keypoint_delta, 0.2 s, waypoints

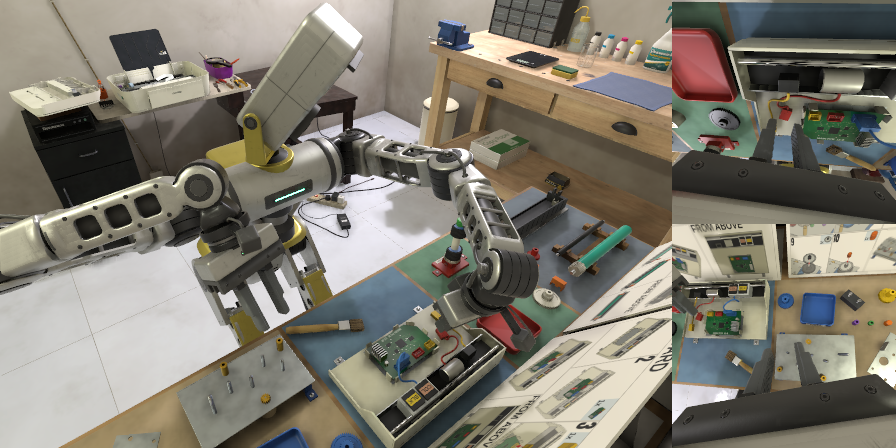R -89 475 389, 40 86 -33, -64 0 -77, 30. L 210 594 471, -15 93 33, -91 0 -41, 22. Base. Camera 1503, 1 62 78, 100 -1 0

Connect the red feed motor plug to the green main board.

R484487491494505510496505508 L500505498500500501500500501 B500500500
